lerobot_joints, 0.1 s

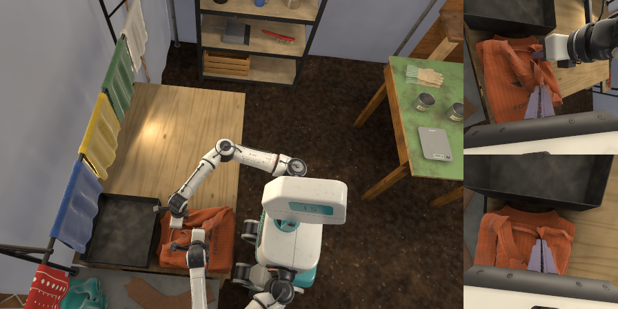R joints 93 7 -90 76 92 -85 -119, 503 36 873, 6 9 -99, 13 -99 -8, 2. L joints 97 54 -77 123 -75 73 80, 393 82 985, 14 -49 -86, 12 -86 51, 4. Torso joints 281. Base. Camera 267 355 2304, 4 -45 -89, -98 -20 6
{"right_j1.pos": 93.5, "right_j2.pos": 7.2, "right_j3.pos": -90.4, "right_j4.pos": 75.9, "right_j5.pos": 91.9, "right_j6.pos": -84.7, "right_j7.pos": -118.7, "right_grip.pos": 2, "left_j1.pos": 96.8, "left_j2.pos": 53.6, "left_j3.pos": -76.6, "left_j4.pos": 123.2, "left_j5.pos": -74.7, "left_j6.pos": 72.8, "left_j7.pos": 80.5, "left_grip.pos": 3, "t1.pos": 281.2, "forward.pos": 0.0, "left.pos": 0.0, "turn_left.pos": 0.0}

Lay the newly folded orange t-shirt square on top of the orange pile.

{"right_j1.pos": 93.7, "right_j2.pos": 6.5, "right_j3.pos": -91.5, "right_j4.pos": 76.3, "right_j5.pos": 92.0, "right_j6.pos": -85.2, "right_j7.pos": -117.7, "right_grip.pos": 2, "left_j1.pos": 96.7, "left_j2.pos": 53.7, "left_j3.pos": -76.6, "left_j4.pos": 123.2, "left_j5.pos": -74.6, "left_j6.pos": 72.7, "left_j7.pos": 80.4, "left_grip.pos": 0, "t1.pos": 280.7, "forward.pos": 0.0, "left.pos": 0.0, "turn_left.pos": 0.0}
